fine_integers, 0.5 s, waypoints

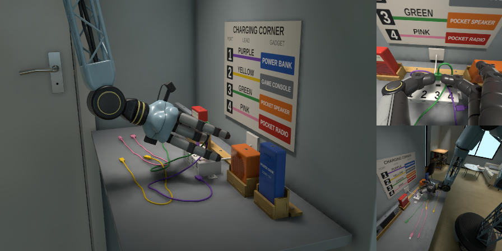R 698 489 98, 82 41 -41, 44 -90 -2, 9, tips 0 -20 159, 30 94 176, 0 13 161, -30 94 177. Camera 773 -483 393, -11 96 -27, 99 11 -2
69781,48925,9806,-23748,-5430,-15368,908,0,-1978,15852,3034,9397,17647,0,1260,16064,-3034,9403,17675

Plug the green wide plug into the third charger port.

70072,49013,7843,-24037,-5355,-15491,0,0,-1476,15555,3034,9402,17641,0,457,15654,-3034,9458,17598
